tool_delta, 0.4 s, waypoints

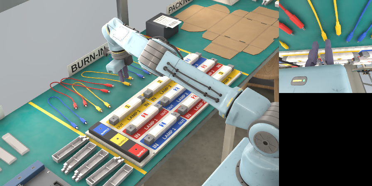R -90 909 1302, 15 98 -10, 53 1 85, 19. Base. Camera 1750, -2 61 79, 100 4 0

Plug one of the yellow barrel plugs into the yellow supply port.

R508505524500502498500
